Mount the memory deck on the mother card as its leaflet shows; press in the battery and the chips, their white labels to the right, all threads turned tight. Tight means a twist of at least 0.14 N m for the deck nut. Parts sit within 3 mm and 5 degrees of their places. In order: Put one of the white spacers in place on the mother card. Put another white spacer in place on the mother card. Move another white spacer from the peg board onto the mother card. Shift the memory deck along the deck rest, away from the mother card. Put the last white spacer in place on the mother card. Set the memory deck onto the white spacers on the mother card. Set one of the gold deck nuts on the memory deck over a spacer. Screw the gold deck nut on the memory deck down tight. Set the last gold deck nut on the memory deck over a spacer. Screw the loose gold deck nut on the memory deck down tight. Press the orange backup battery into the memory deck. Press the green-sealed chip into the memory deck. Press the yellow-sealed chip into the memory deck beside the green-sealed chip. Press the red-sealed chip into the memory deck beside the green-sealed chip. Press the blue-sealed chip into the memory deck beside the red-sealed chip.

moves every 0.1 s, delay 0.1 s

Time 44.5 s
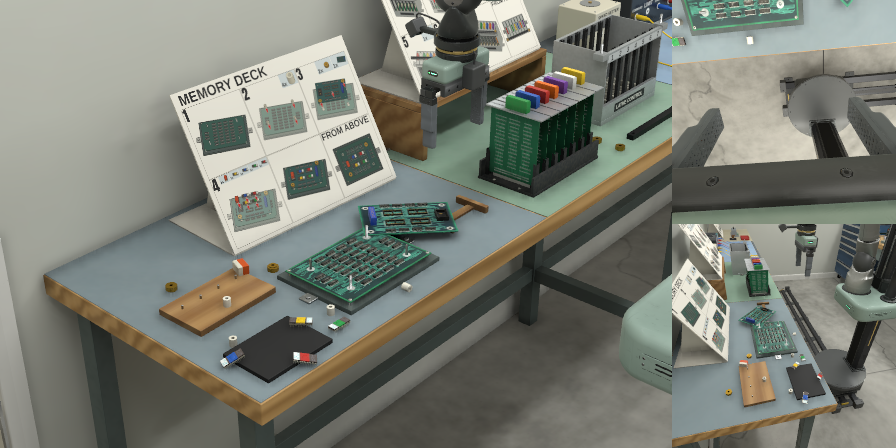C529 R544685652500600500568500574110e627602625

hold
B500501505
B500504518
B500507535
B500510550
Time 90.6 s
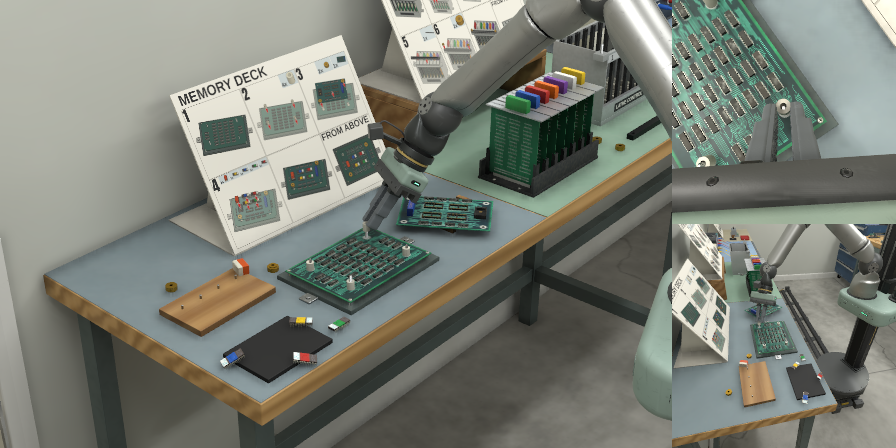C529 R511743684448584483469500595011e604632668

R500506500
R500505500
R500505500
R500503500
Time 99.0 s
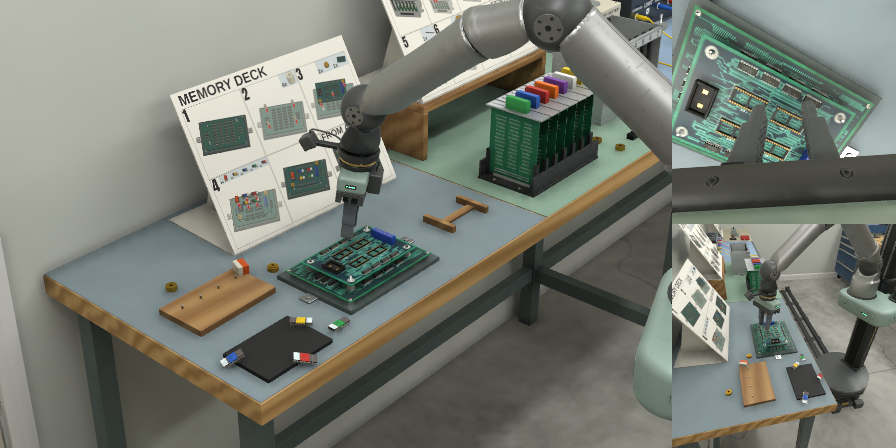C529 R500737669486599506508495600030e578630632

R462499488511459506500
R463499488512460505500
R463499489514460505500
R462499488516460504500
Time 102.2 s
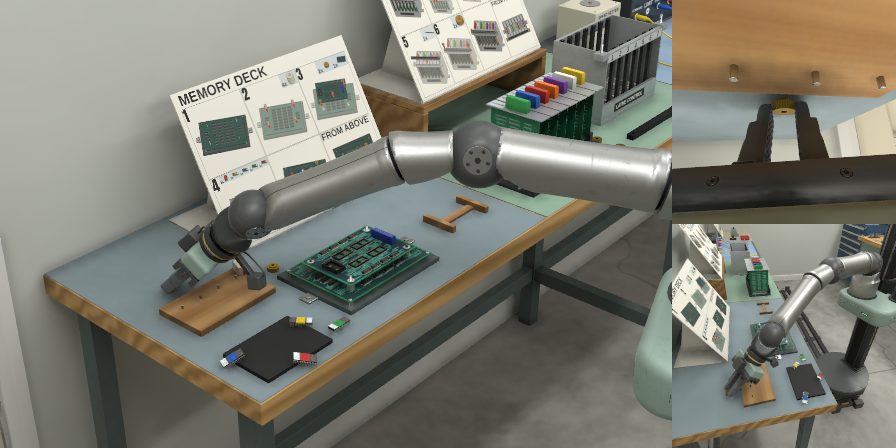C529 R427750648435571527462499408019e552681625

hold
R501498500
R504490500500502500500
R510482500500504499500
R529480497499509498500
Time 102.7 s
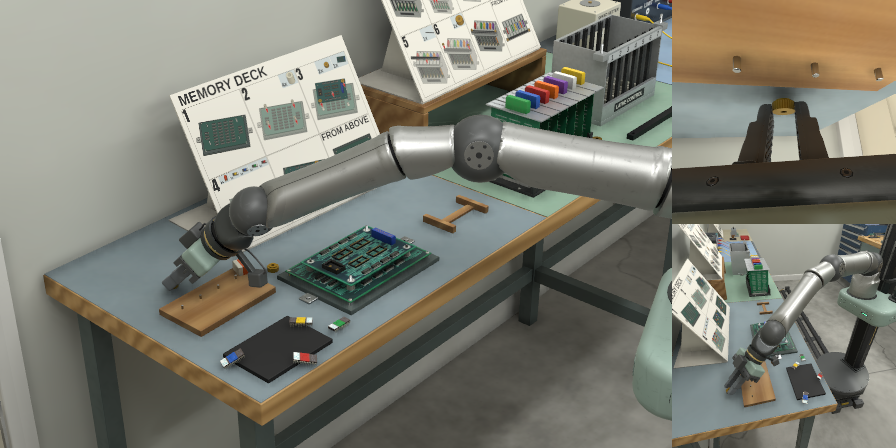C529 R428747648435571528460499408019e552678625

R549484497498515496500
R562487497498520496500
R566492497498523496500
R568492497499523497500
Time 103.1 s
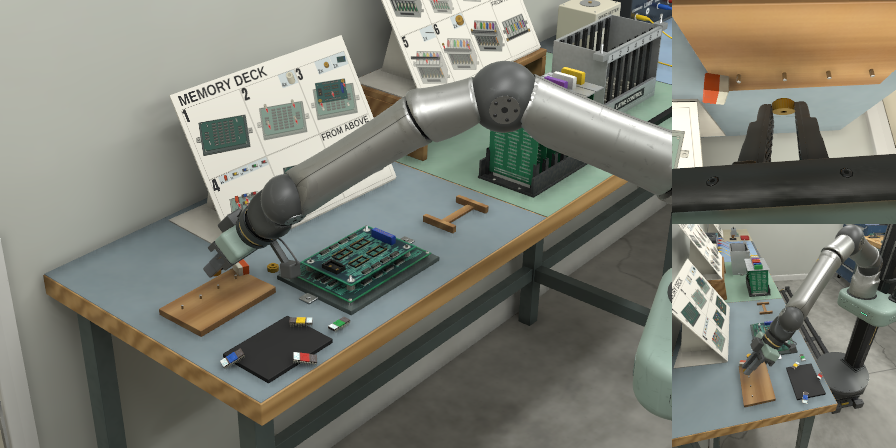C529 R450741646446574540440499420019e558654616

R569492498500523498500
R569492497501524499500
R568492496503524500500e524476460
R564494496504522501500e522482462
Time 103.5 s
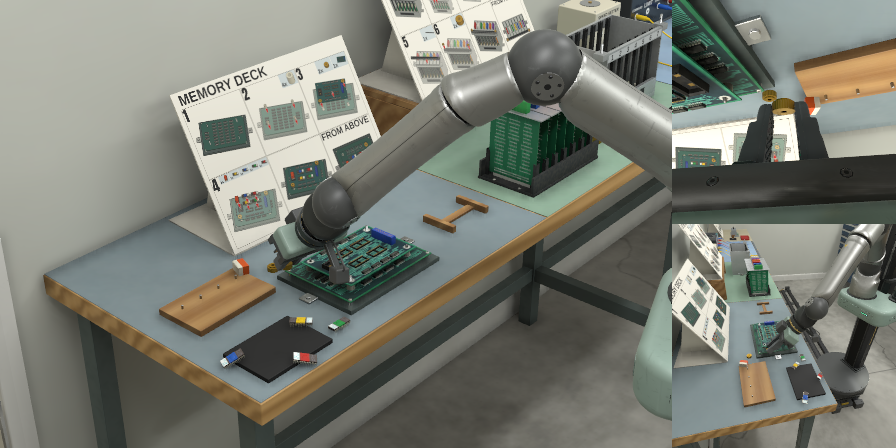C529 R480737644464575555416499446019e568637599

R558497496504519501500
R541504498503514501500
R523510498502508501500
R509509499501504500500
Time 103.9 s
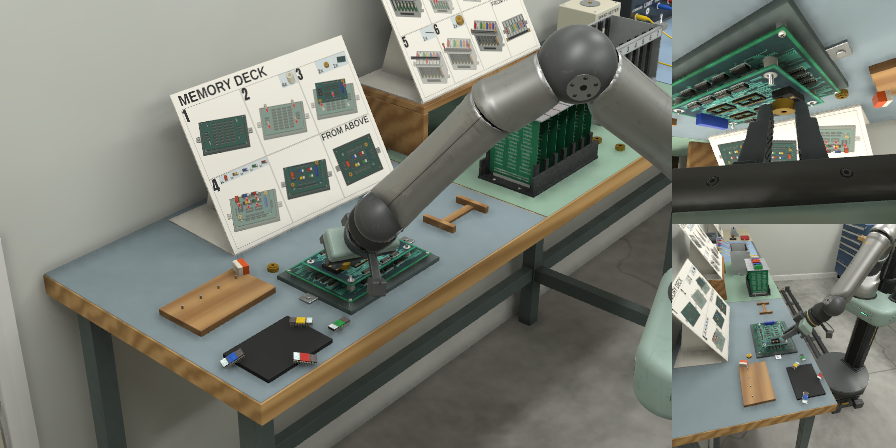C529 R502737642477571566405499468019e576631586

hold
R500501500
hold
hold
hold
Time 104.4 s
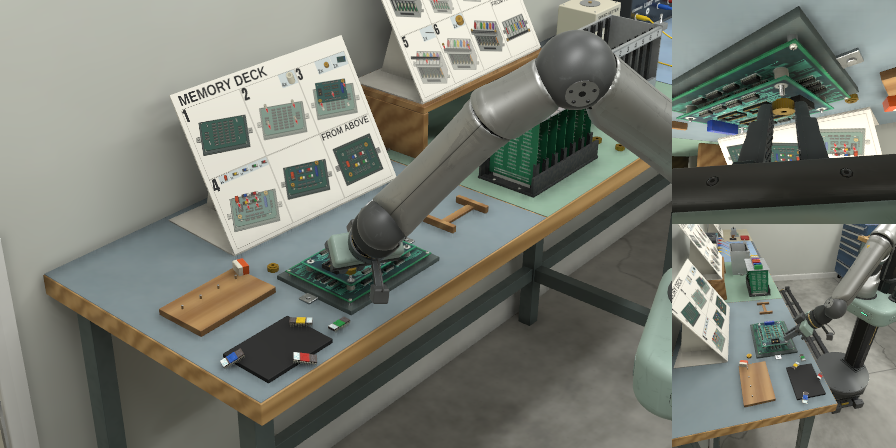C529 R503739642478571567405500470019e576632584

hold
R499500499
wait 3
R501502499
R501505499
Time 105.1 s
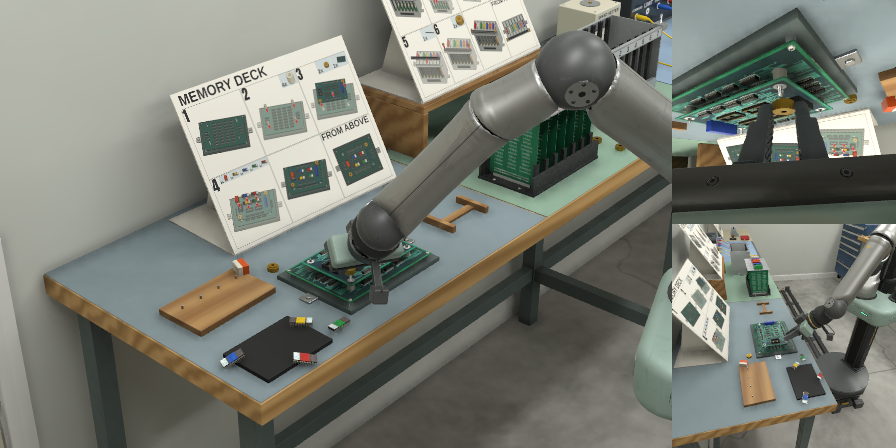C529 R503739642478571567405500470019e576632584

R501506500
R500505500
R500506500
R500508500
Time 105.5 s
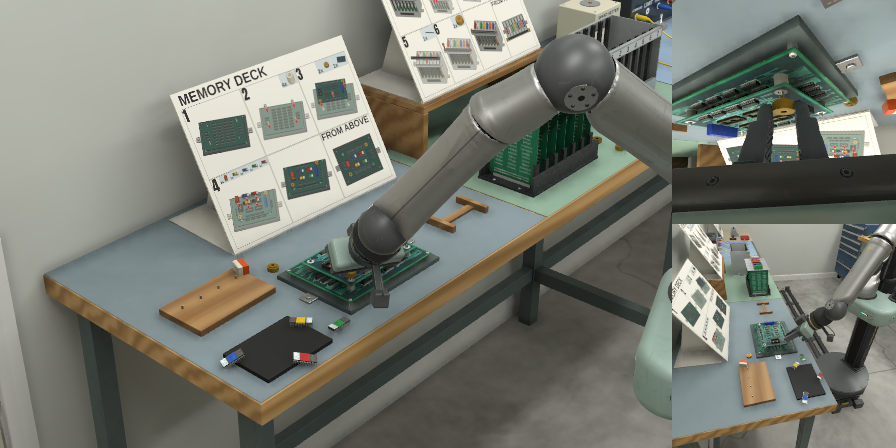C529 R503740642478570567405499470019e575633583

hold
hold
R501504501
R501500501
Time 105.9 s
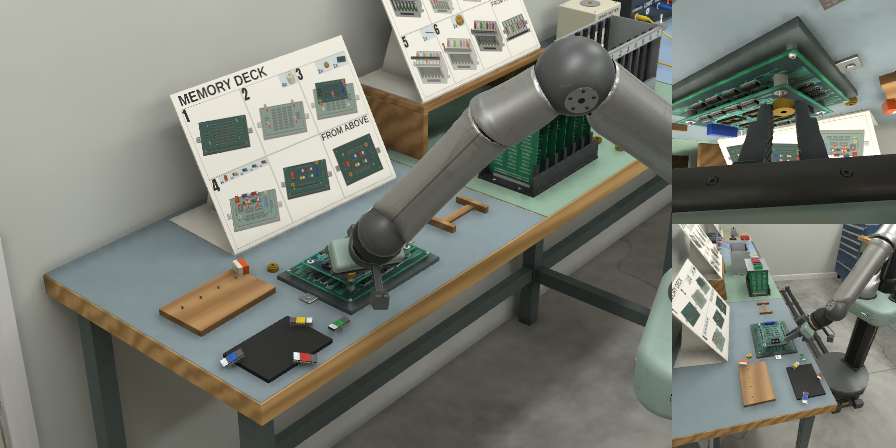C529 R503740641478570568405499470018e575633582

hold
hold
R500499500
hold
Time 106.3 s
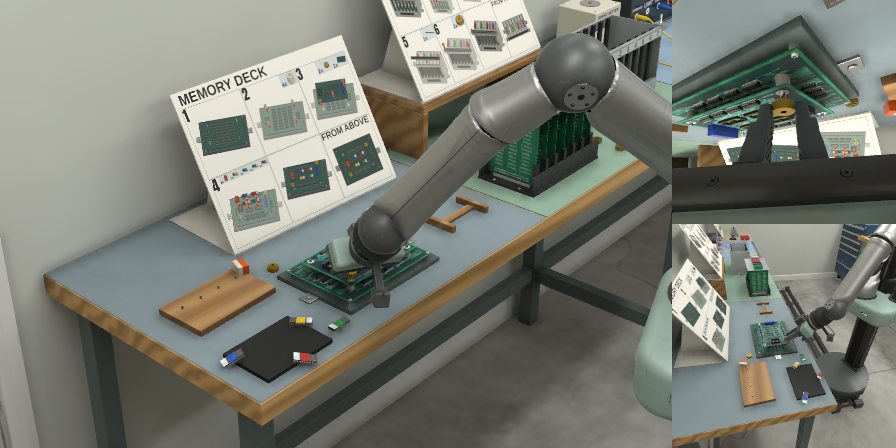C529 R503740642478571567405500469018e575633583

hold
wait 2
R499500501
R499502501
R500504500
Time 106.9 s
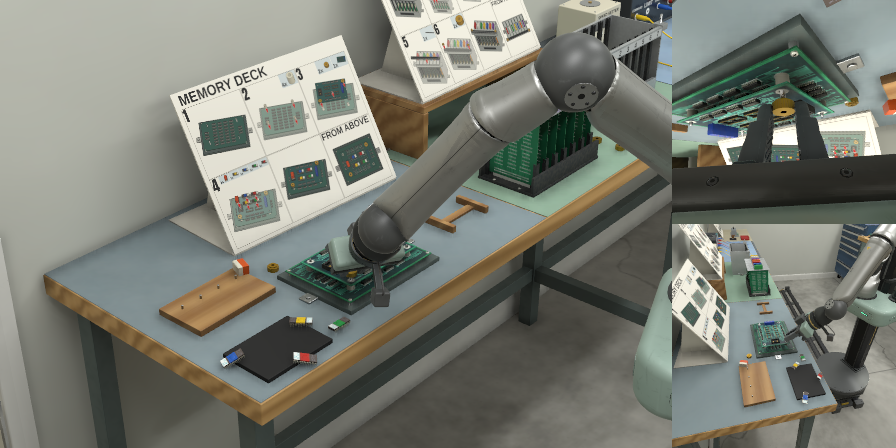C529 R503740642478571567405500470018e575633584

R500505500
R500504500
hold
R500501500
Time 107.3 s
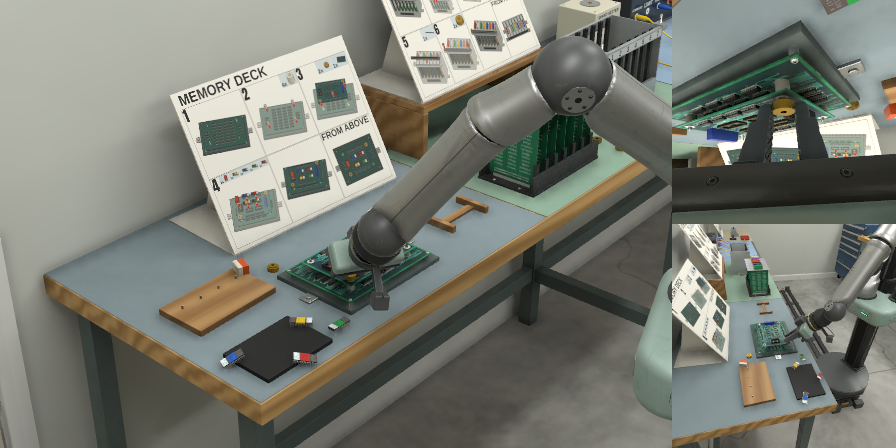C529 R503742642478571567405500470019e574634583

hold
hold
R500501500500500500510
R500501500500500500506
hold
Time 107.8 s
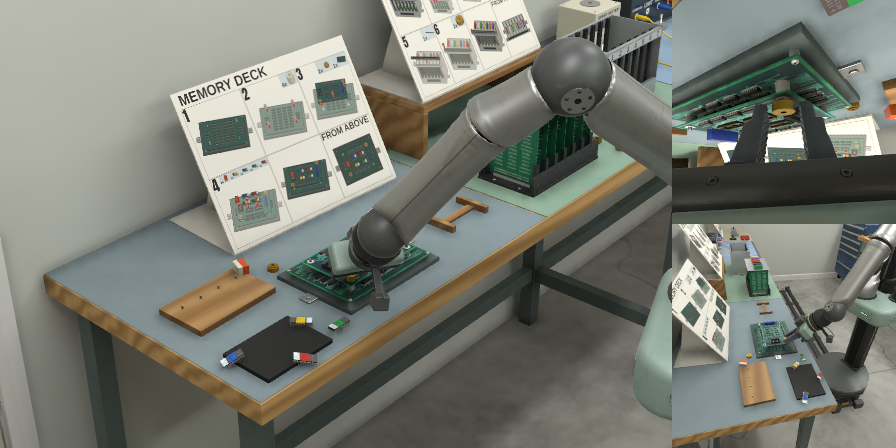C529 R503742642478571567405500470028e574634583

hold
R500497500499499499500
R500491500497497496500
R500489500493493491500
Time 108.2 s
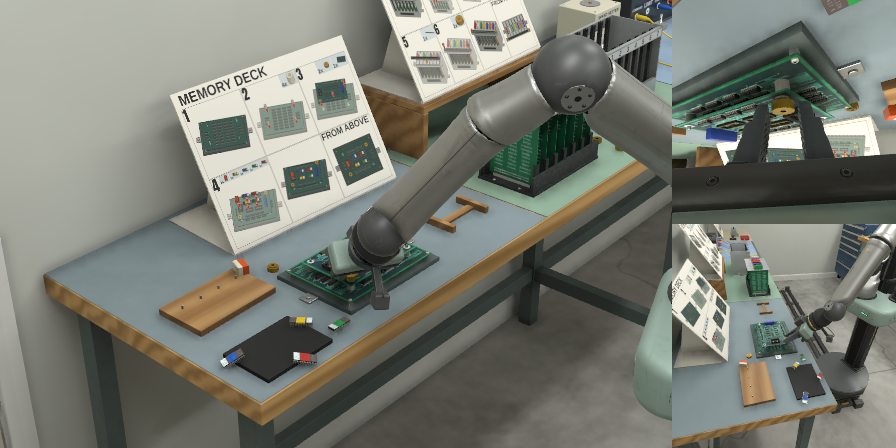C529 R503741642479572566405501468025e574633584

R500493500488488486500
R500499501483483482500
R500501500480479480500
R500501499478477482500
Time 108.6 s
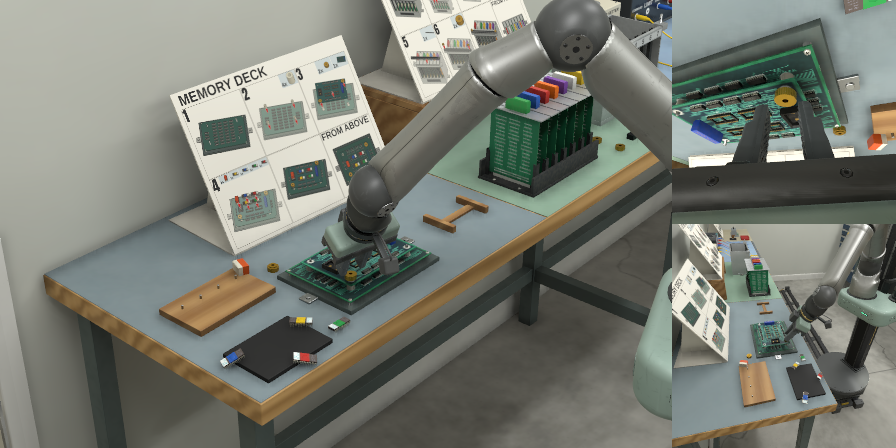C529 R503739642485588546415513448025e577626602

R500502498478477484500
R500503499479479487500
R500505499480480490500
R500508499484484493500
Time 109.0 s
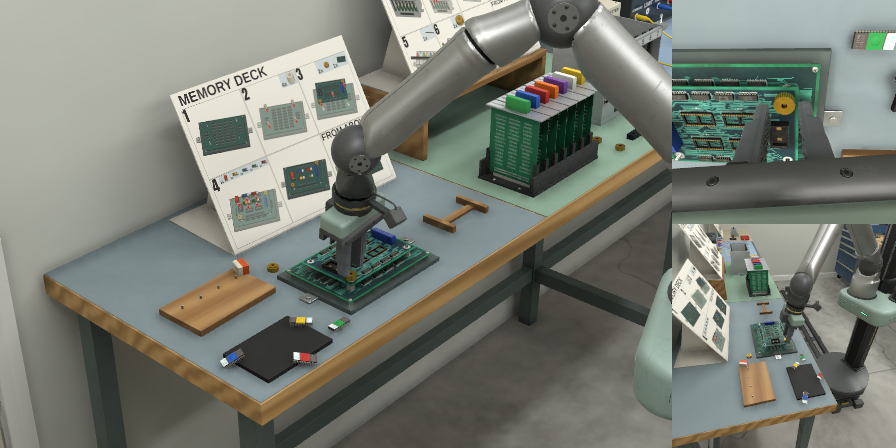C529 R503739641496599513440508420025e579628628

R500512499491491496500
R500512499496496499500
R500507499
hold
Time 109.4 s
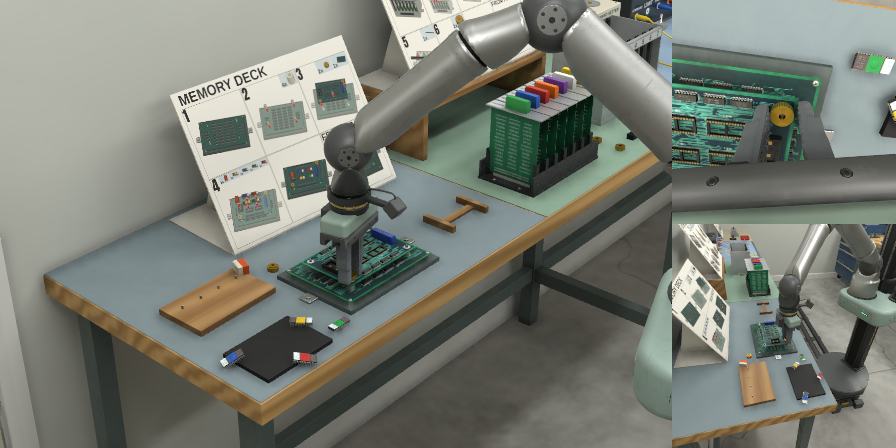C529 R503744641500600500451500413025e578633638

hold
hold
R500500501500524500476
R500500500500548500500
R500500499500555500500e496496478
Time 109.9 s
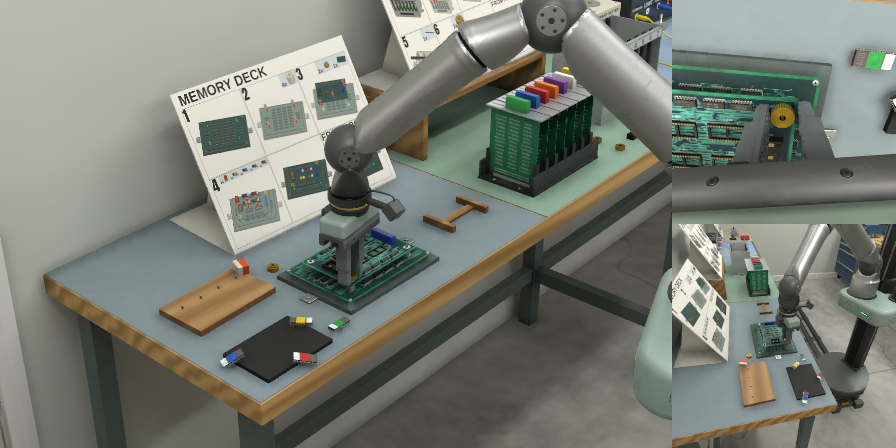C529 R503744641500600500439500421019e577633638

R500500499500555500500
R500500499500556500500
R499500499499555500500
R499500499499555500500
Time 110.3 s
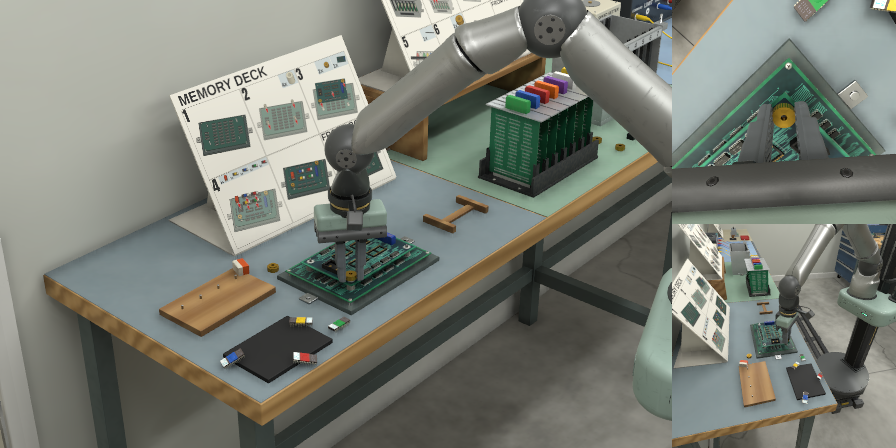C529 R503744641500600500400500493018e575632629

R499499499500555500500
R499499499500556500500
R499499499500556500500
R499499499500555500500e495502479
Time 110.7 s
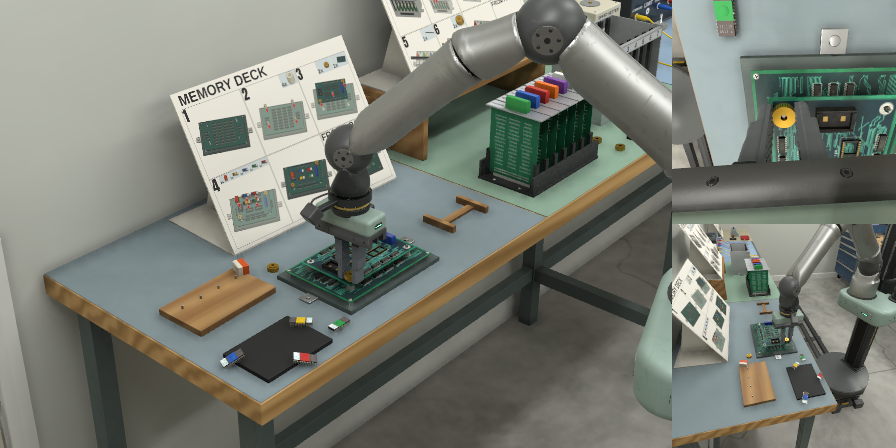C529 R503744641500600500429500570018e574632622

R499499499500555500500
R499499499499556500500
R499499499499556500500
R499499499500555500500
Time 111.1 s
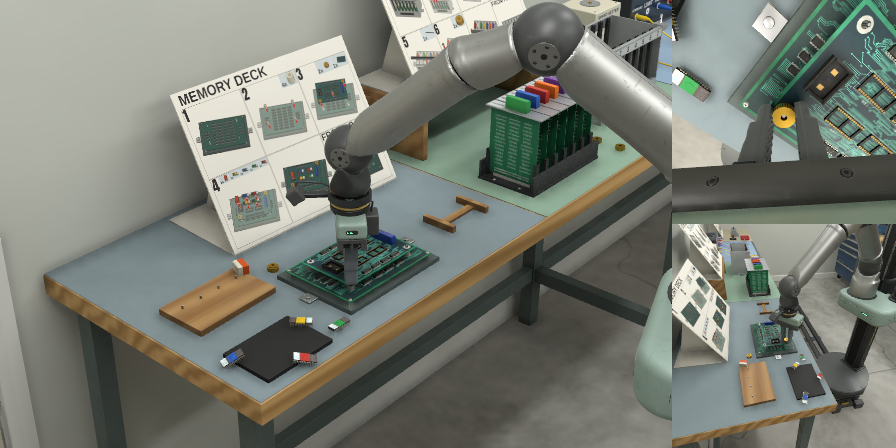C529 R503744641500600500506500600018e571633613

R499499499500555500500
R499499499500555500500e495507480
R499499500500555500500
R499499500500556500500
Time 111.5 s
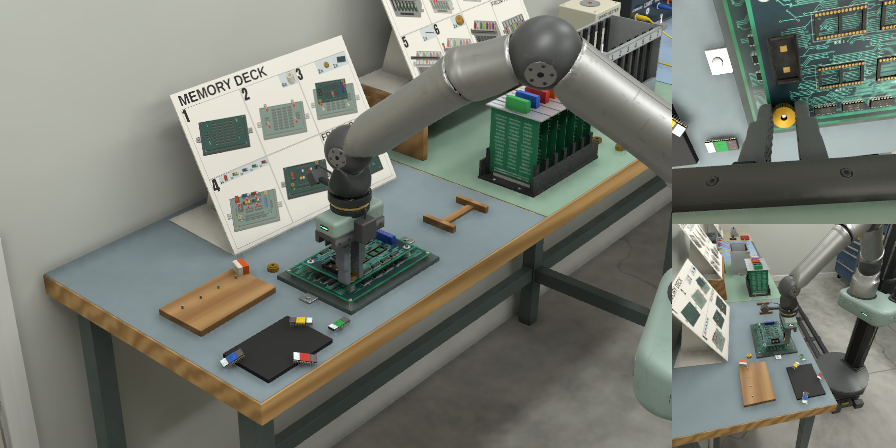C529 R503744641500600500578500562018e569635605

R499499500500556500500
R499499500500555500500
R499499500500555500500e495510480
R499499500500555500500
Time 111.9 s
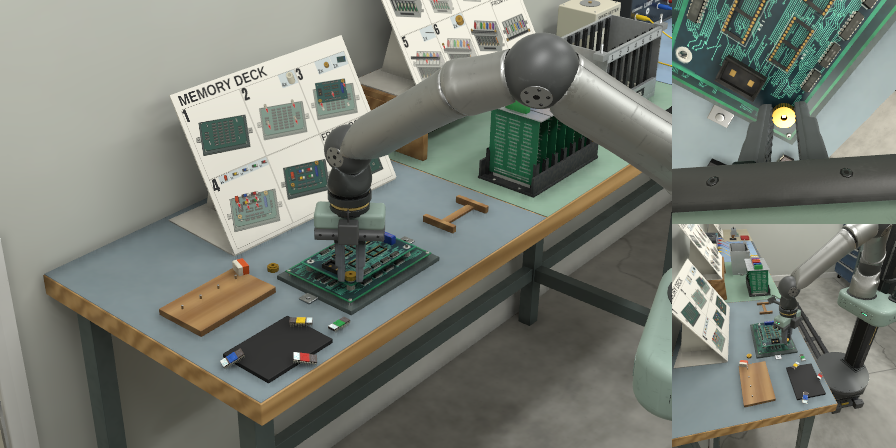C529 R503744641500600500598500482018e567638598

R499499500500556500500
R499499500500556500500
R500499500500555500500
R500499500500555500500
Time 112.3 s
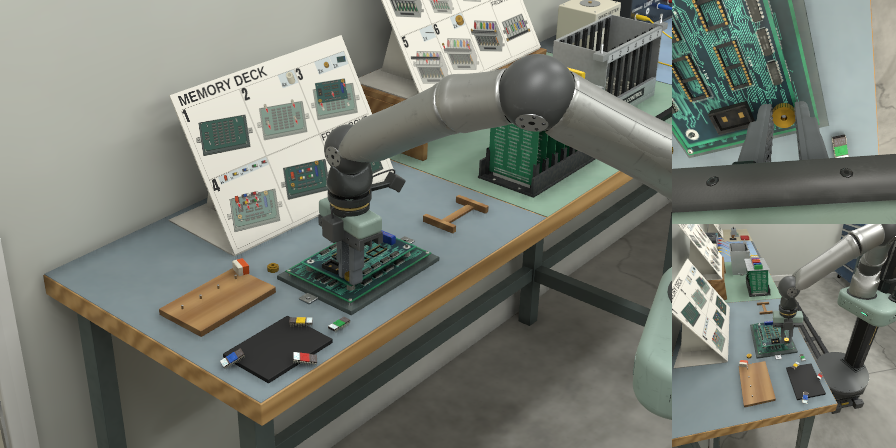C529 R503744641500600500552500414018e565643591

R500499499500552500500e496514485
R500499499500532500500
R500499499500511500500
hold
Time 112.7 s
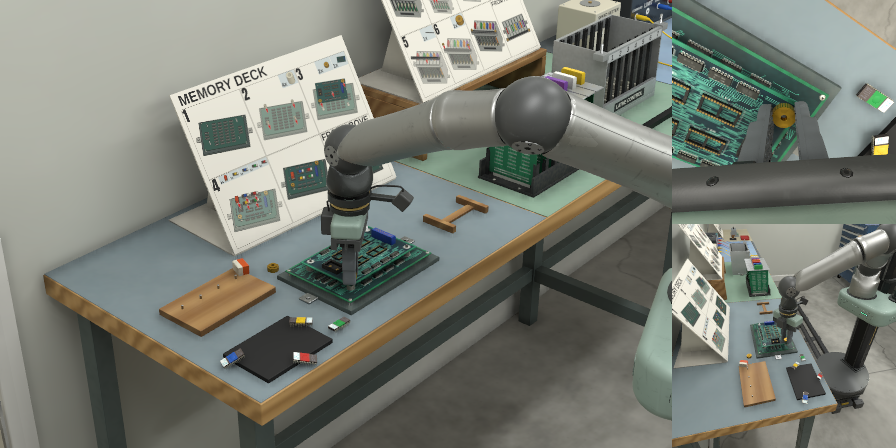C529 R503744641500600500485500401018e564648585

hold
R500500500500500500500
hold
hold
hold
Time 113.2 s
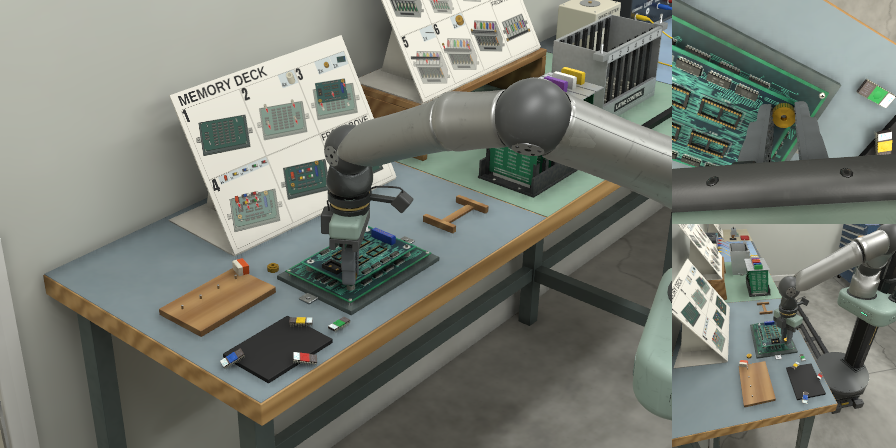C529 R503744641500600500482500402018e564648585

R500500500500500500500
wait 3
R500500500500500500510
R500500500500500500506
hold
R500495500500483500500
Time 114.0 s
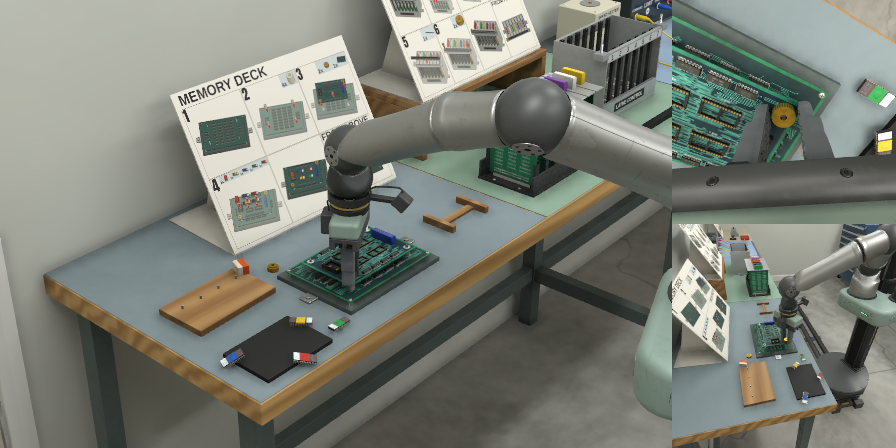C529 R503744641500600500482500402024e564648585

R500487499500460500500
R500486500500447500500
R500494500500444500500
R500499500500443500500e504489514
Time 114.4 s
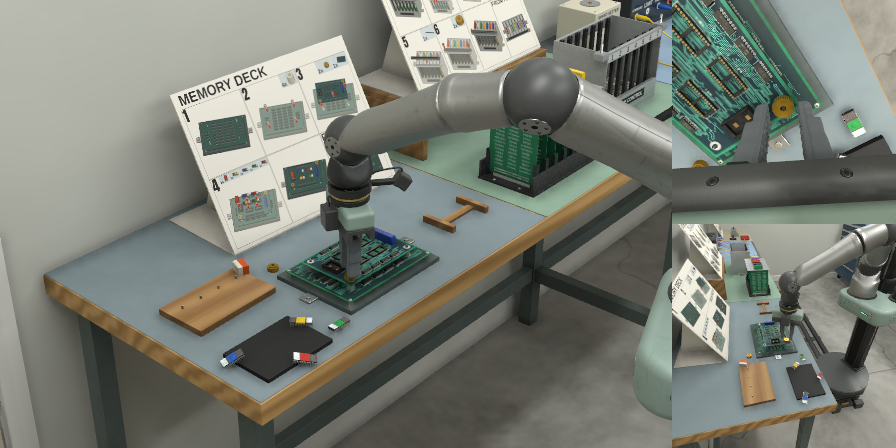C529 R503740641500600500541500409024e566643589

R500500499500443500500
R500500500500444500500
R500500501500444500500
R500500500500444500500
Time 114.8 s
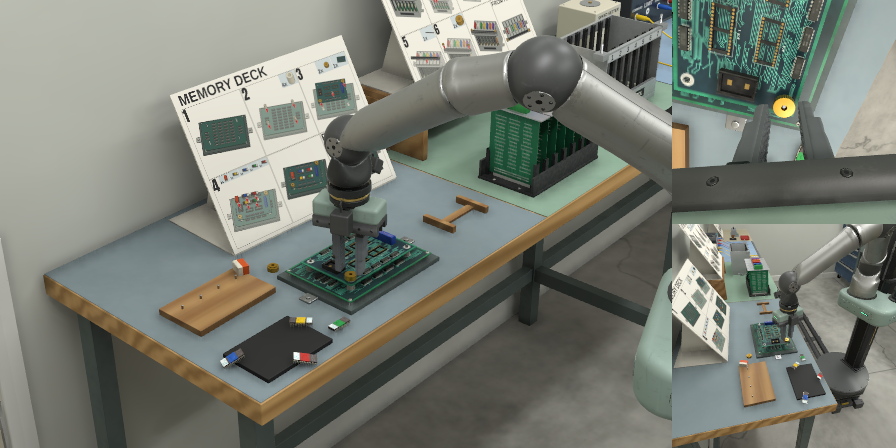C529 R503740641500600500596500472024e568638596

R500500499500444500500
R500500500500444500500e504493514
R500500500500444500500
R500500500500444500500
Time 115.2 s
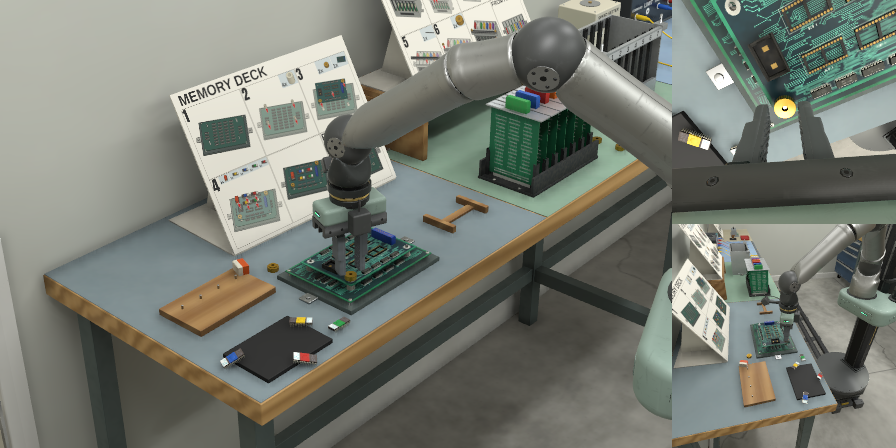C529 R503740641500600500584500554024e570634603

R500500501500444500500
R500500500500444500500
R500500499500444500500
R500500500500444500500
